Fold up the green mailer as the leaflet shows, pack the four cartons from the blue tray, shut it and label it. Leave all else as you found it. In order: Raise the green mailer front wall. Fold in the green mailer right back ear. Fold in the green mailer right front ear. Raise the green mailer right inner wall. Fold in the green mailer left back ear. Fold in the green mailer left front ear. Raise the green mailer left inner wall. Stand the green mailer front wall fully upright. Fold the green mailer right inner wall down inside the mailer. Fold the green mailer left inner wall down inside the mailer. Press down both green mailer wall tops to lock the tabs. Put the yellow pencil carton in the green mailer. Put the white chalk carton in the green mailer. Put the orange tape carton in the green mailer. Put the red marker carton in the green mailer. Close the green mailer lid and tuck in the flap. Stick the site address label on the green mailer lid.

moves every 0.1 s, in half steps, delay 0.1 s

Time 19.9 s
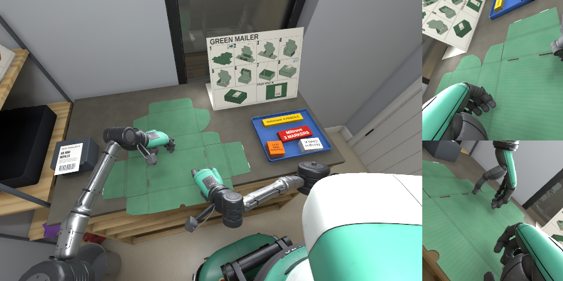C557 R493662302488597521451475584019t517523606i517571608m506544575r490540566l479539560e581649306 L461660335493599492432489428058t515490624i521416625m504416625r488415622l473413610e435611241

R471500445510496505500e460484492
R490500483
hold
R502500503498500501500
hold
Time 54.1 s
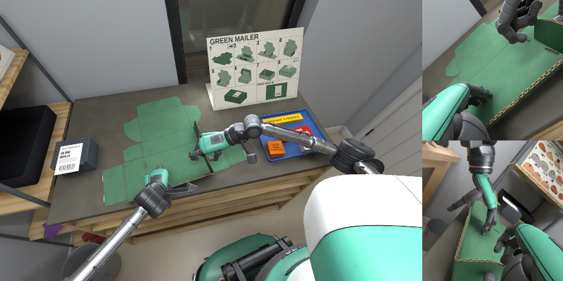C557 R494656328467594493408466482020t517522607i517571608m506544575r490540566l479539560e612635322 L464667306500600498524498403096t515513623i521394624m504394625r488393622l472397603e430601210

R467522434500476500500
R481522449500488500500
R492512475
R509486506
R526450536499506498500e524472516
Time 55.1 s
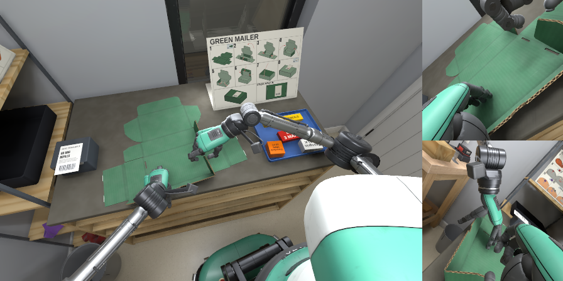C557 R500646329474596491410473467018t517524606i517571608m506544575r490540566l479539560e611628326 L464667306500600498524498403096t515512623i521394624m504393625r488393622l472397603e430601210

R578514572503500489500 Lt500501500
R583530560501500490500
R580548552502500492500e552500490
R576560548503500493500e548502487
R572566545503500493500e543508486
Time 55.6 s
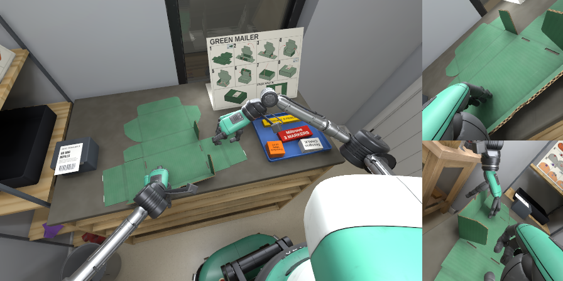C557 R521653346482598494408481466019t517523606i517571608m506544575r490540566l479539560e624628323 L464667306500600498524498403096t515513623i521394624m504393625r488393622l472397603e430601210

R558568538501500495500
R536572525500500496500 Lt500499500
R517562513501500497500
R505546504 Lm501503502
R501526502
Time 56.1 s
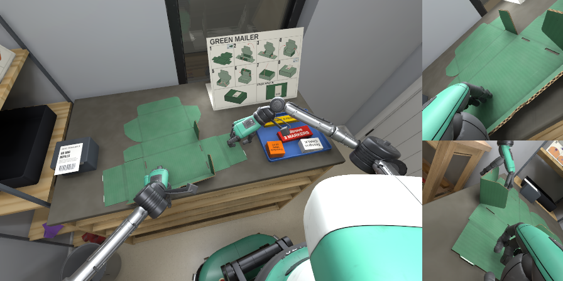C557 R532669353486599494407485466019t517523606i517571608m506544575r490540566l479539560e628631321 L464667306500600498524498403096t515512623i521394624m504394625r488393622l472397603e430601210

hold
hold
Rt501499502
Lm502504501
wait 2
Rt501498503
hold
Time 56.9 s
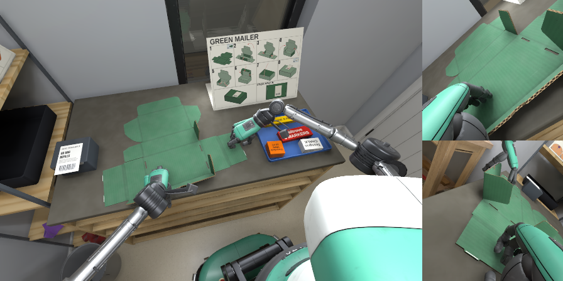C557 R532671353486599496407485466018t517524606i517571608m506544575r490540566l479539560e628632320 L464667306500600498524498403096t515512623i521394624m504393625r488393622l472397603e430601210

hold
hold
hold
Rt500497503 Lm502505501
hold
hold
Lm502505502
hold
hold
hold
hold
Rt501497502
Lm501506502
hold
hold
Rt500496503
hold
hold
Lm502506503
hold
hold
Rt501496502
hold
Lm501506501
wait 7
Lm502506501
hold
hold
hold
Rt500497502
hold
Lm501506502
hold
hold
R492510498497500502500
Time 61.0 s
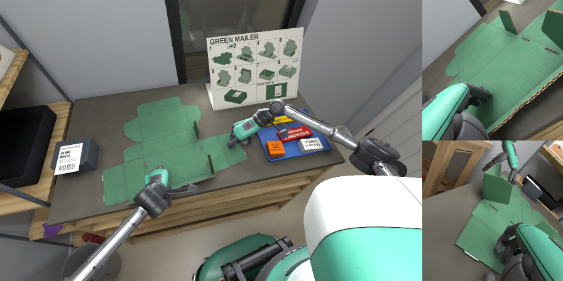C557 R532671353486599496407485466019t517523606i517571608m506544575r490540566l479539560e628632320 L464667306500600498524498403096t515512623i521394624m504393625r488393622l472397603e430601210

R486508497495500508500
R482506494496498509500
R482506494495498508500t500499501
R485506495t500500501
Rt500501500
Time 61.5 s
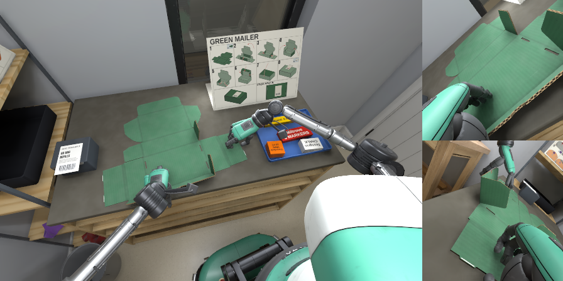C557 R529670352481598493408480466022t517521607i517571608m506544575r490540566l479539560e627633320 L464667306500600498524498403096t515512623i521394624m504394625r488393622l472397603e430601210

hold
Rt500502500 Lm502506502
Rt500502500
hold
Rt500503499
hold
Lm503506502
hold
Rt500502500
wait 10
R493500497
R493496497
R493486497498500504500
R492478498497500507500 Lm502505502
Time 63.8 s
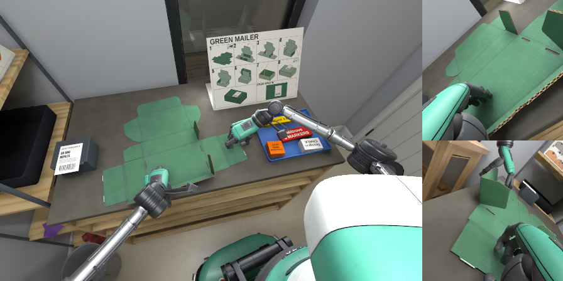C557 R529670352481598493408480466021t516521607i517571608m506544575r490540566l479539560e627633320 L464667307500600498524498403096t515512623i521394624m504394625r488393622l472397603e430601210

R488470496497500507500
R487468494498500508500
R487478494
R491492496
R491498496
